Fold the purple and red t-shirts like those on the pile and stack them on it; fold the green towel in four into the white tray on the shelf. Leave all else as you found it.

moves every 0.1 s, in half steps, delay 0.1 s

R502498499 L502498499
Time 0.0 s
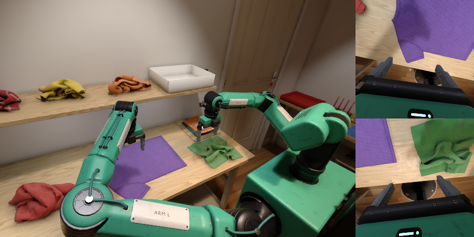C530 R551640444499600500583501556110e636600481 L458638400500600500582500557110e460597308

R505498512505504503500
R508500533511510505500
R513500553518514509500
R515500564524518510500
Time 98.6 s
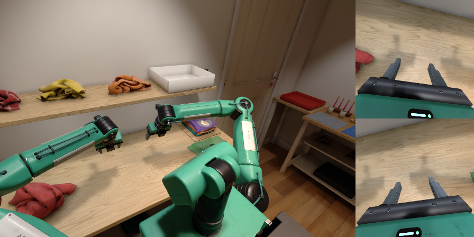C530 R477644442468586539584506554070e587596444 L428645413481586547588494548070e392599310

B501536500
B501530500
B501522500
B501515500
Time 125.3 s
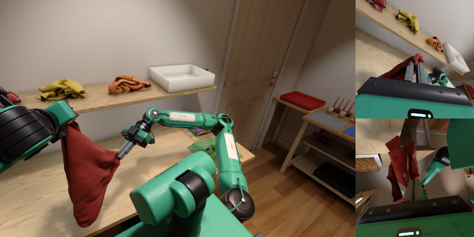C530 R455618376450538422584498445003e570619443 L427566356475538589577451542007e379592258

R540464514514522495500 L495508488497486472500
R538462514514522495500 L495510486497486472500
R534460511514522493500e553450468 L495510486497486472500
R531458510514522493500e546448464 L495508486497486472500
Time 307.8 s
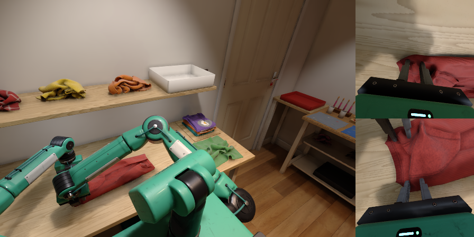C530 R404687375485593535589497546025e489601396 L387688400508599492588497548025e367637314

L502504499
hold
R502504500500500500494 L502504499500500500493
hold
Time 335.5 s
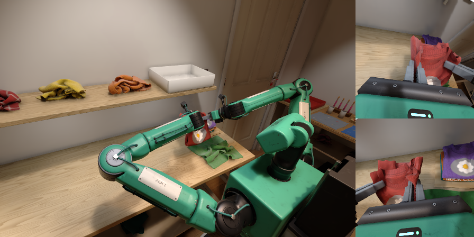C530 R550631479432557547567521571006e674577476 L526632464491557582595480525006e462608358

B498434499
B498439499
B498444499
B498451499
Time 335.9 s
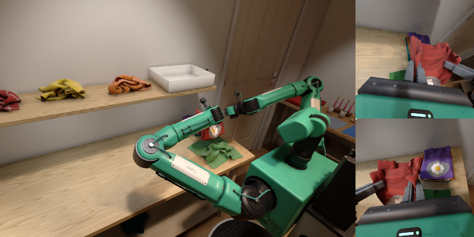C530 R574631494432557547567521571006e698577491 L550632479491557582595480525006e486608373

B498458499
B499466499
B499475500
B499485500
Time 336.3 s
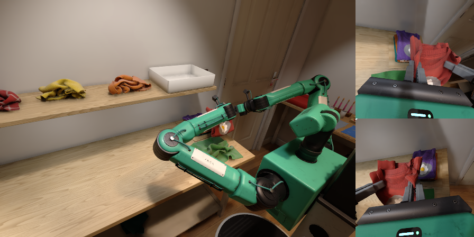C530 R590631503432557547567521571006e714577500 L566632489491557582595480525006e502608383

B500493500
hold
hold
hold
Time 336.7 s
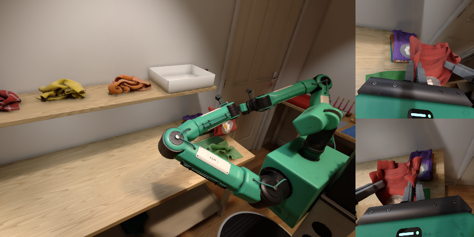C530 R593631505432557547567521571006e718577502 L569632491491557582595480525006e505608385

hold
hold
hold
hold
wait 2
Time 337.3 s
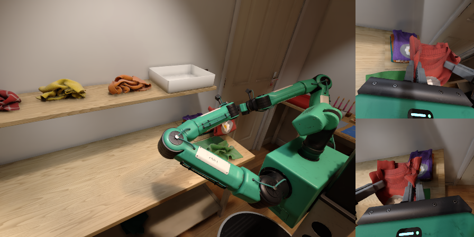C530 R593631505432557547567521571006e718577502 L569632491491557582595480524006e505608385

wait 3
R493498513 L493498513
R482500529 L482500529
R473504543500498500500 L473502541500498500500
R469504548 L470502546
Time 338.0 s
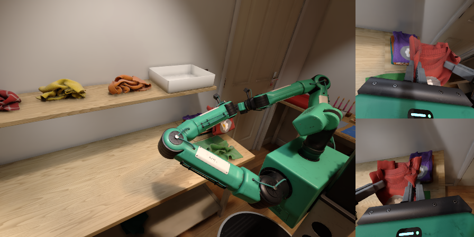C530 R591631509433557547567521571006e717578503 L567632495491557582595480525006e505609386

R469504548502498500500e476512514 L469504548500498500500e503508519
R469504548502498500500e474510514 L469504548
R469506548e473514516 L470504546
R471508550e473518518 L469508548502498500500
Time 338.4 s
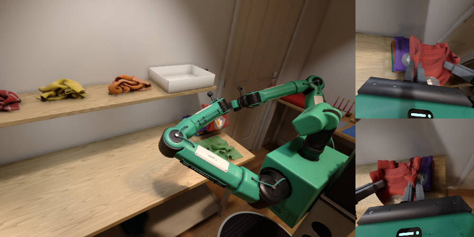C530 R584632520432557546566520572006e712581507 L560633505490557582594480526006e506611390

R471512548502500500500e473518518 L469512548
R472514546503500503500e471518517 L467514547503500503500
R472518545 L470518544
R474524545501498502500 L473524543502500500500
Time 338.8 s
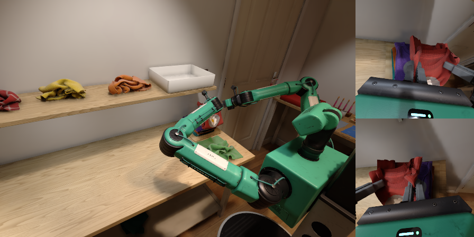C530 R577636530431556547566520572006e706584510 L553636516490556582595480525006e506614394

R477532542 L474530539502502499500
R480536536500496502500 L475536535500502498500
R481538534494496500500 L473538532497502495500
R480536536488494497500 L475536533494504490500
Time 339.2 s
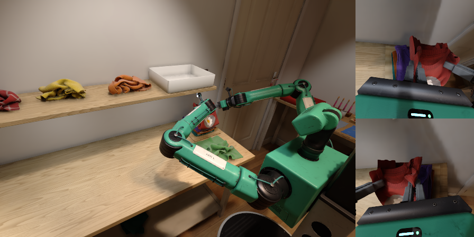C530 R572643539430555545564521573006e702590514 L547643524492556583595479524006e506619398

R479538536484494496500 L475538535489506487500e505518522
R477538535481494495500 L475538533485506486500
R479542532477494492500 L476540531484506483500
R480542530475494492500 L476542529482506481500
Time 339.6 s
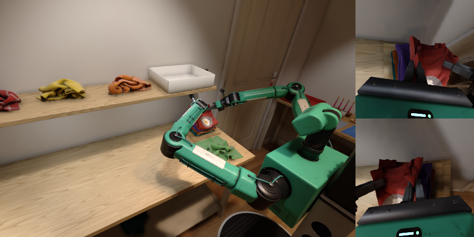C530 R567651547431563535562528573006e697596518 L542652532501563577593472522007e506623403

R482542529473492493500 L477544527481506479500
R485544527470490496500 L480542524481508477500
R491542520472492497500 L485540517483508477500
R495536513477494494500 L489534512484504481500
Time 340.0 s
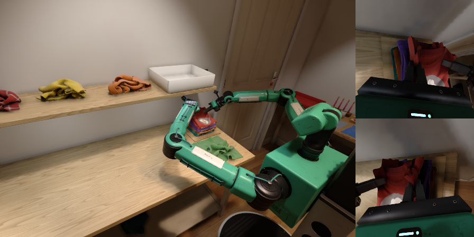C530 R563661553432571517560540569006e691608524 L537662537516572568589460522007e508630409

R499518506486498497500 L495520503490502489500
R502504500494500499500
L499498496
hold
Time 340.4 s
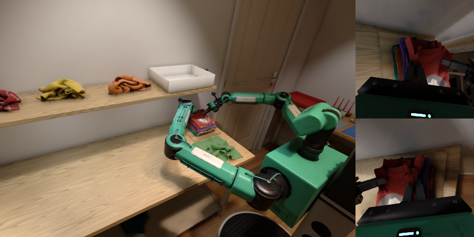C530 R562665555434574510560545566006e689616526 L536666539522574563586455522007e509635413

hold
hold
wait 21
R501492504501498502500 L496492501502500500500
R499490510503498505504 L491490504504502501503
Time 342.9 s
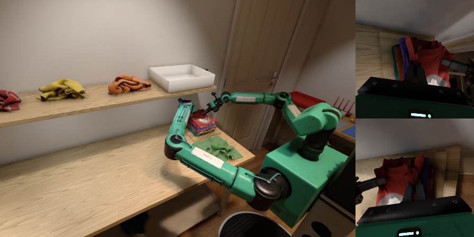C530 R562665555434574510560545567006e689616526 L536666539522574563586455522007e509635413

R504490509501498504500 L489490501504502499500e500500500
R509494506500498502509 L490492498502500499510
R511494505 L491492494
R510494502500500502510 L494496492502500500510
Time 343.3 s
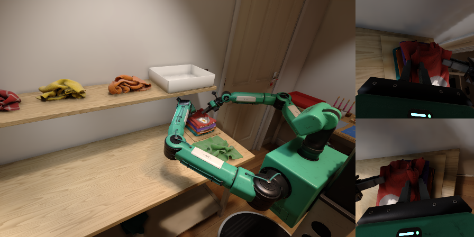C530 R563664557432573509558546568020e690617527 L534665539523573565586454521020e509635412

R508494502 L494496492
R510496502500498502500 L492496492
R514496503500498502500 L490496491500502498500
R517496506499498504500e512506503 L486496488502502499500
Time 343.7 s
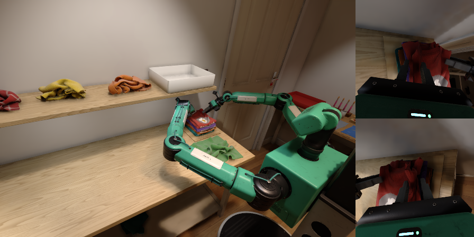C530 R565664558431572508557547568030e692618527 L532664538523572565586454520030e508635411

R518496509 L483496485505502497500
R522494510501498504503 L482492483505502497503
R525492508503498505500 L479494484506502500500
R527492509505498505500 L481492485507502504500
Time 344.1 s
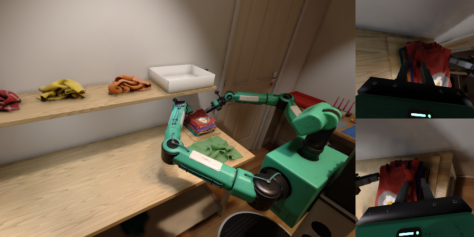C530 R569663560429570508555548569033e696619528 L528664535526570567586452517033e506637407

R525490506507500506500 L484490481507502504500
R526488504509500506500 L487486480507500504500
R524486502507500504500 L488486481507500504500
R521486497507500504500 L493486480507500506500
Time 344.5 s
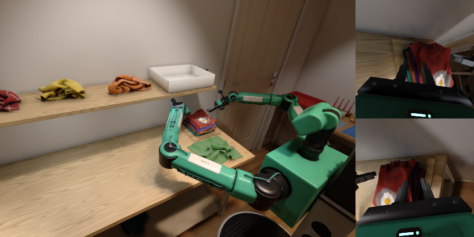C530 R574661562426566511552547571033e703619528 L524662532524567570587453514033e504638402

R522484487510502502500 L495484470506496508500
R525480473514506502500 L501478457507494512500e487478455
R531470458518508501500 L504470443510492517500
R535464451521510499500e530432471 L506464436510492519500
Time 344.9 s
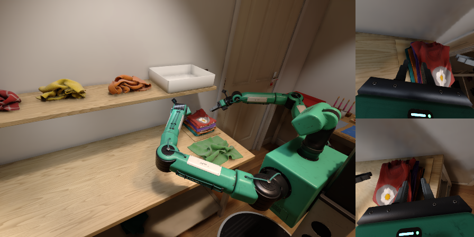C530 R578658558425564518554541574033e709615526 L523658525517564574590459515033e501636394

R536462449519512497500e525426467 L509464432506488518500
R534464447517514492500 L513466433500486516500
R531466444513516489500 L517466434496484516500
R525466442511516488500 L518466437494484515500
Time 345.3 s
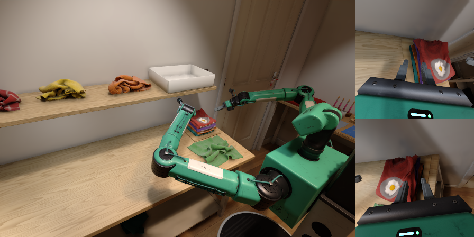C530 R586650548430563534562529573033e715601519 L526651511502563577593470522033e499629381

R518468447509514490500 L518468445496486516500
R513474456508512492500 L515474456497488512500
R509486473505508495500 L510486476496494507500
hold
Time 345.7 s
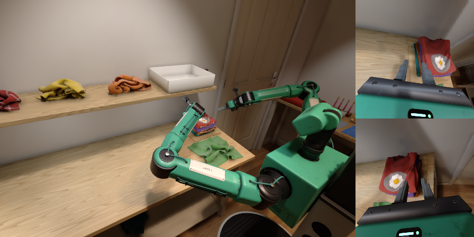C530 R589644537438564544570521568033e715591514 L529645501489565575593480531033e499624376

hold
L502498500
hold
hold
R501496496 L502496499
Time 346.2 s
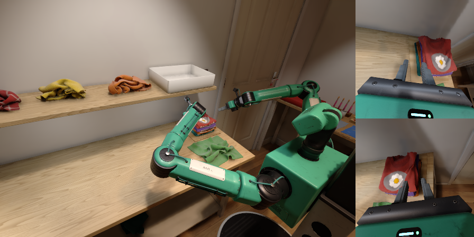C530 R589644537438565545571520568033e715590513 L529645500488565575593481532033e499623376

R499496496 L504496499
hold
hold
hold
R488504507498496501495e488504505 L510502519503504497495
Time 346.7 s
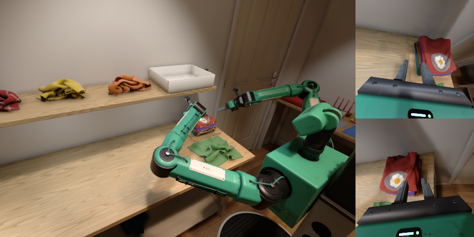C530 R589644537438565545571520568033e714590513 L529645500488565575593481532033e499623376

R475510516495492505489e481512512 L518508542504506493489
R461516525494490507500 L524516562504510491500
R455518530494488509494 L525518572504512491495
R449516530493488511500 L522516576505512489500
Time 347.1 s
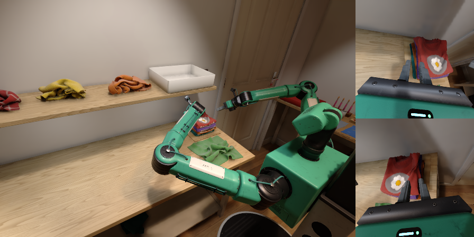C530 R584646540435564540567524570022e711592515 L532647508494564576593476527022e499624382

R447514532493488511494 L518514575505512489494e515516564
R444516533492488508500 L514516576503512488500e517514562
R442516533490488508500 L509514577503510488497
R437514536488490505500 L505514576501510488500
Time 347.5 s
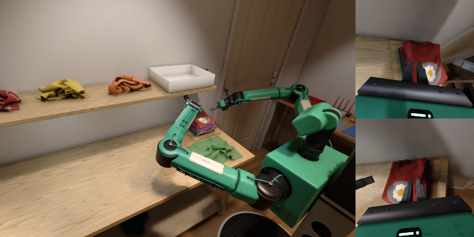C530 R571650548427562529558533575010e701602521 L536651527508562578593467517006e503629398

R437516536486490505490 L502516575499510487494
R439518538486490505500 L494518573498510485500
R445524540484490504500 L487524567496508484500
R456528536485492502500 L484528554494508484500
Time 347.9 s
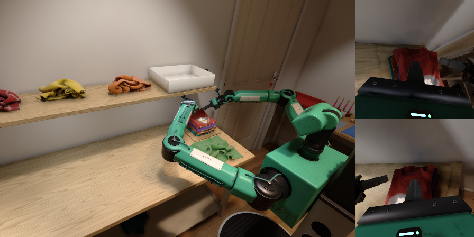C530 R559654555424562519552541575000e692612525 L535655541518562576591459512000e507634409

R468530527485494500500 L486530538495506486500
R487520517491496502500 L487520517498504491500
R504512509 L489512501
R513508507500500502500 L488506491500500498500
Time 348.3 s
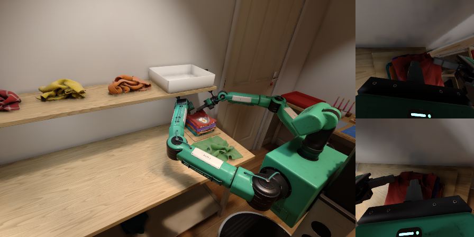C530 R552660562423563508548549573000e684624528 L532661550528563573587451509000e512641418

R515506508500498502500 L486508490e497506495
R516508510500498502500 L484510490500502498500
R516508508 L486508490
R516508508500500502500 L485506488502502499500
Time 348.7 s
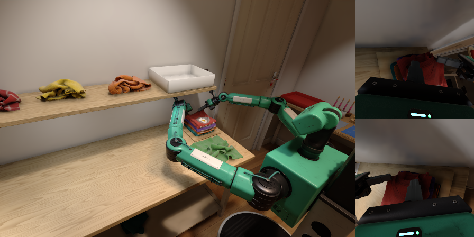C530 R555662564422562507547550573000e686627529 L529663548529562573586450508000e511642416

R518502509500498502500 L483502487
R520502509 L483504487
R519502507 L485502488
R517502504 L486500488
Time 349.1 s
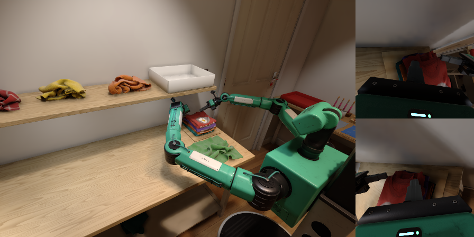C530 R558664566421561506545551573000e689629529 L525665546530561573586449507000e509644414

R516502504 L488500489
R510500502
L499498496
hold
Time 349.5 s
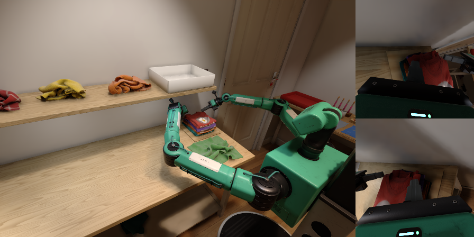C530 R561664567421561506545551573000e692630530 L523665544530561573586449507000e508645412

hold
R504496499 L499496496
R521488505 L487488484
R539480508504502501510e529486499 L477480469501498504510
R550470492511506499508e549464494 L481470452503494511508e479478451
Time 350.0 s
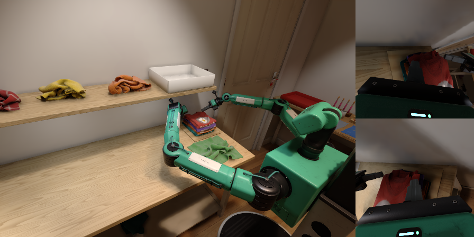C530 R563664568421562506545551573000e693630530 L522664543530561573586449507000e508645411

R549466469516510496504e552446489 L491466438504490516512e473468437
R549466453516512496500e550436484 L506466429504490516500e474468431
R549474446514510495510e546436481 L514474427502490515505e480472433
R547478446514508495500 L520478429502490515500e482474440
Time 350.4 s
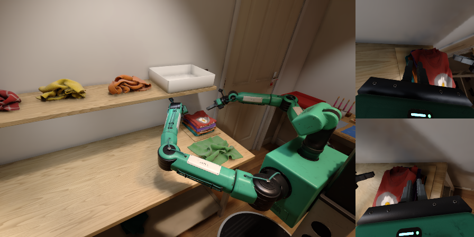C530 R573658563423562517551543575012e704619528 L520658531520562576590457511012e502639398

R545474445514510495505 L524476430502490515506e486476443
R541472444514512493500 L522472429498490514500e491470448
R538468441513514491506 L520468431497488514505
R534468440511516488500 L519466433496486516500
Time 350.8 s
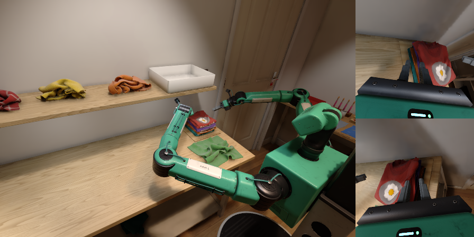C530 R582652552427562529558533575022e713605522 L524653517507562578593467518023e499633385

R530466439511516488504 L519468435494484515504
R521468443509514490500 L519470441495486513500
R516474454506512491500 L516474453495488511500
R509484473504508493500 L509484473
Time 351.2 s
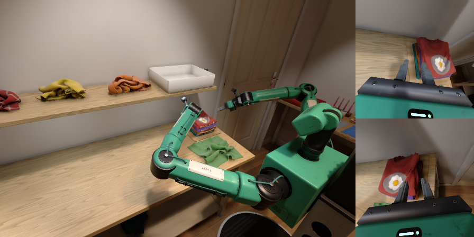C530 R588646540435564542568523570032e715595516 L528647503492564576593477529032e498627377

hold
R500498498500500500500
L502498500
R502498499
